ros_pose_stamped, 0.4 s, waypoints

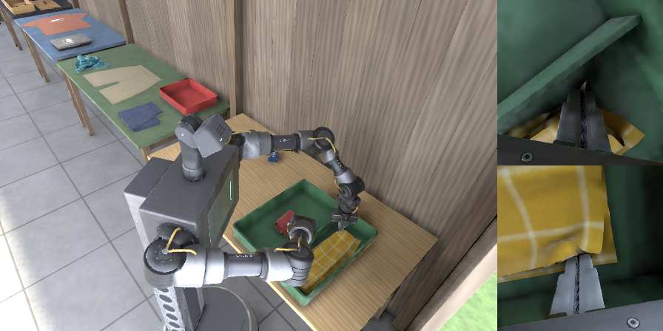R 386 132 27, 2 4 -100, -53 -84 -4, 2. L 564 397 28, 3 4 -100, 99 13 3, 2. Base. Camera 416 -640 1252, -22 72 -66, 95 30 1
right_pose: {position: {x: 0.3862, y: 0.1318, z: 0.0269}, orientation: {x: -0.960, y: 0.278, z: -0.007, w: 0.020}}
right_gripper: {position: 0.0016}
left_pose: {position: {x: 0.5635, y: 0.3974, z: 0.0284}, orientation: {x: -0.657, y: -0.753, z: -0.024, w: 0.001}}
left_gripper: {position: 0.0024}
base: {forward: 0.0000, left: 0.0000, turn_left: 0.000}

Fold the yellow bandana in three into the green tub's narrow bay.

right_pose: {position: {x: 0.3864, y: 0.1317, z: 0.0268}, orientation: {x: -0.960, y: 0.278, z: -0.007, w: 0.020}}
right_gripper: {position: 0.0316}
left_pose: {position: {x: 0.5636, y: 0.3975, z: 0.0279}, orientation: {x: -0.657, y: -0.753, z: -0.024, w: 0.002}}
left_gripper: {position: 0.0324}
base: {forward: -0.0001, left: 0.0000, turn_left: 0.001}
